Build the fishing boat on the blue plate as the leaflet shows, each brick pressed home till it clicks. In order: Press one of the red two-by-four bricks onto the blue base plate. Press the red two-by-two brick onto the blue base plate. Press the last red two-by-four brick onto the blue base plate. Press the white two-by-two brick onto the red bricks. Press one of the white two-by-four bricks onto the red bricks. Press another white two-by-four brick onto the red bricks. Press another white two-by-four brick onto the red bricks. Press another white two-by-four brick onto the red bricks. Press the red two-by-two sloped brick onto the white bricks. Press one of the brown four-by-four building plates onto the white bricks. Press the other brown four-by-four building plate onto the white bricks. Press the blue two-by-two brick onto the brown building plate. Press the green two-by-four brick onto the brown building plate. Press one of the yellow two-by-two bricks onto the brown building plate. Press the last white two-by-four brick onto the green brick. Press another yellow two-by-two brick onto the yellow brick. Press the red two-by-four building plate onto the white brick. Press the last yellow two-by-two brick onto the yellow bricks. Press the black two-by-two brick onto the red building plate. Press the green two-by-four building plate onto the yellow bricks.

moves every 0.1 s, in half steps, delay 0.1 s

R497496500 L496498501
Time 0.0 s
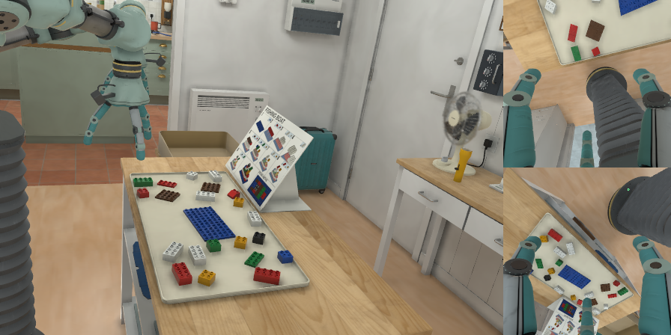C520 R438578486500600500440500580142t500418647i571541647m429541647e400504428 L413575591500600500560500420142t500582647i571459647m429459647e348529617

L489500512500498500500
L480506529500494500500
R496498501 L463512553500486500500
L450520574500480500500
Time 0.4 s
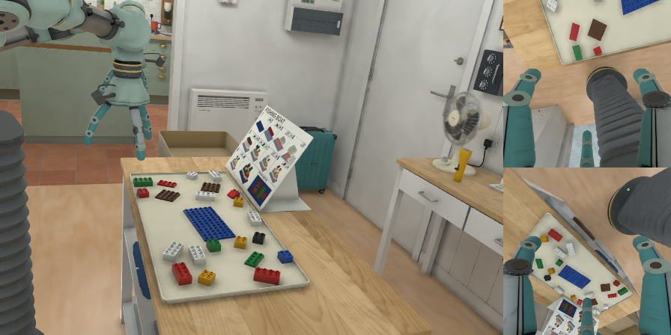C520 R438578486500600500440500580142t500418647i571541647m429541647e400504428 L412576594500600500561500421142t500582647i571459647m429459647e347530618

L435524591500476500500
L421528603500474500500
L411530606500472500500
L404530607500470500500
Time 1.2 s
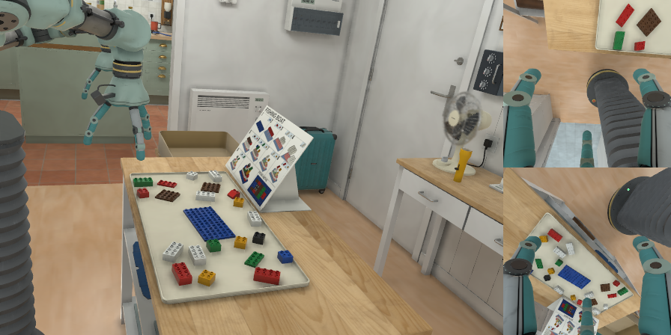C520 R438578487500600500440500580142t500418647i571541647m429541647e400505428 L386586626500600500582500443142t500582647i571459647m429459647e320538643

L383530585500472500500
L379530580500472500500
L377530574500472500500
L375530568500472500500
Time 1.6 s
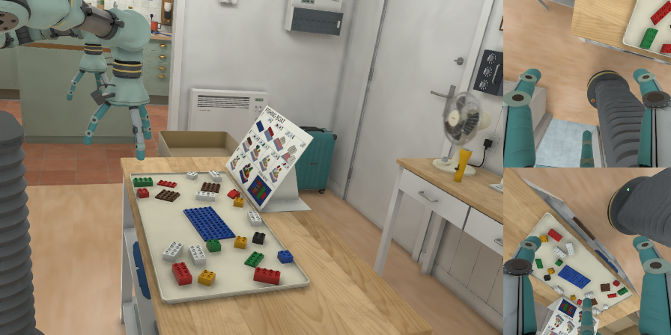C520 R438578487500600500440500580142t500418647i571541647m429541647e400505428 L364592642501600500592499460142t500582647i571459647m429459647e294544652

L371530564500472503500
L369530558500472503500
L375528550500472503500
L386524541500476500500
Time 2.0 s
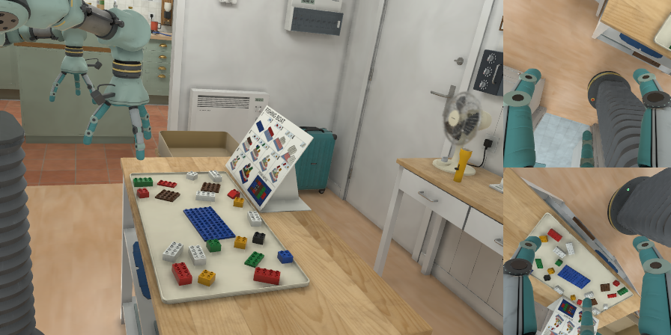C520 R438578487500600500440500580142t500418647i571541647m429541647e400505428 L345597652500600500596500473142t500582647i571459647m429459647e278548653

L409518530500480500500
L431514520500486500500
L458508511
hold
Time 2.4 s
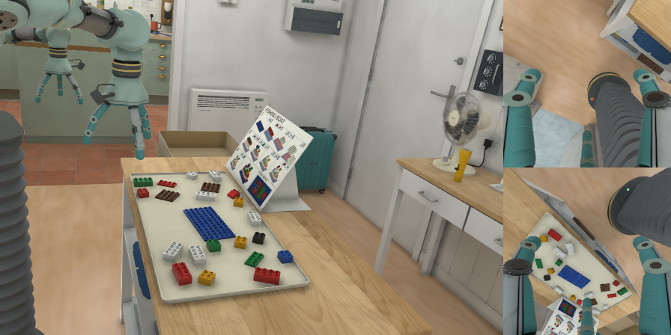C520 R438577487500600500440500580142t500418647i571541647m429541647e400505428 L330600657500600500599500485142t500582647i571459647m429459647e260552651

hold
hold
hold
hold
hold
